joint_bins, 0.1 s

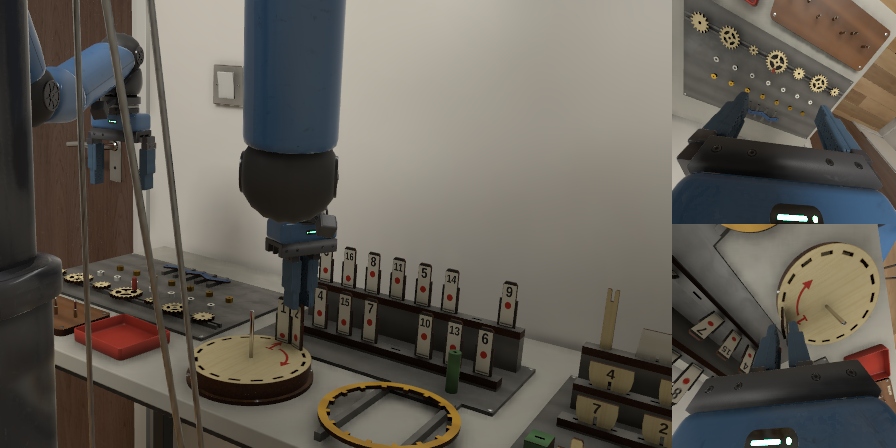R joints -17 -2 97 0 -94 -35, 407 -115 109, 0 0 -100, -79 61 0, 16. L joints 9 23 84 0 -107 -9, 565 296 224, 0 0 -100, 0 100 0, 94. Torso joints 845. Base. Camera -555 -462 455, 93 29 -22, 31 -95 6

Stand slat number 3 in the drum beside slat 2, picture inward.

129 133 134 128 118 126 43 128 128 128 128 128 128 255 128 128 128 128
